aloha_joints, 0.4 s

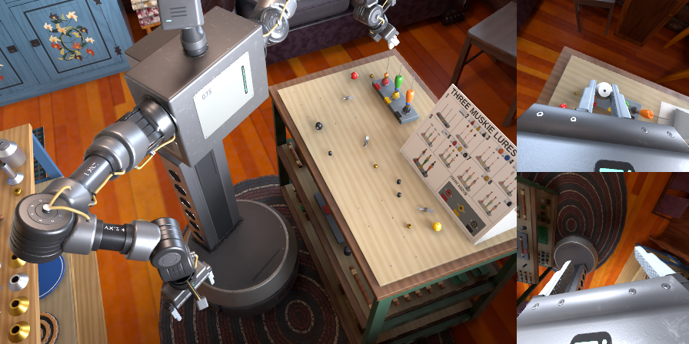R joints -41 123 21 131 -56 3 149, 366 -430 241, 0 0 -100, 0 -100 0, 110. L joints 37 113 -68 122 -51 -36 -10, 261 725 249, 23 57 -79, 93 -38 0, 25. Torso joints 807. Base. Camera 857 -604 1355, -44 41 -80, 76 64 -9
[0.653, 1.973, -1.180, 2.132, -0.884, -0.625, -0.182, 0.23, -0.710, 2.138, 0.360, 2.287, -0.979, 0.055, 2.604, 1.00, 0.807, 0.000, 0.000, 0.000]

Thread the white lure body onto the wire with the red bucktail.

[0.649, 1.958, -1.198, 2.126, -0.865, -0.642, -0.186, 0.20, -0.710, 2.138, 0.360, 2.287, -0.979, 0.055, 2.604, 1.00, 0.807, 0.000, 0.000, 0.000]
